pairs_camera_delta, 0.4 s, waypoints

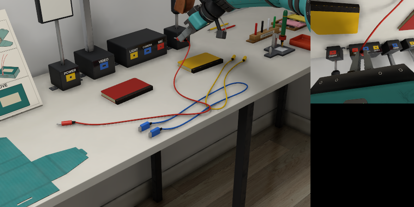R 94 -224 1410, -55 46 70, -57 41 -71, 11. Camera 600, -3 -88 -48

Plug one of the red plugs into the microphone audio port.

position x=+81 y=-5 z=+114 rotation rx=+0.5 ry=+12.8 rz=+6.4 grip=-11
